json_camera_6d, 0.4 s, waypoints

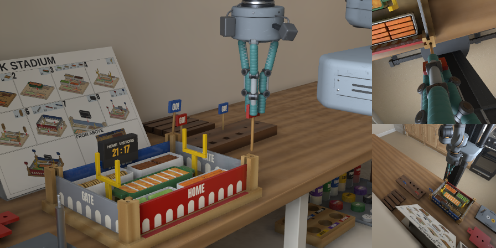R 137 -33 1102, 0 96 27, 26 -27 93, 13. Base. Camera 456, 0 -96 -27
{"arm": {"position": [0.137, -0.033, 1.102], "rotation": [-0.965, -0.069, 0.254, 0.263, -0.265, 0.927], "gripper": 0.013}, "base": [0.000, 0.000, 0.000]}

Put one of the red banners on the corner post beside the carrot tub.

{"arm": {"position": [0.137, -0.024, 1.104], "rotation": [-0.965, -0.069, 0.255, 0.264, -0.265, 0.927], "gripper": 0.009}, "base": [0.000, -0.001, 0.000]}
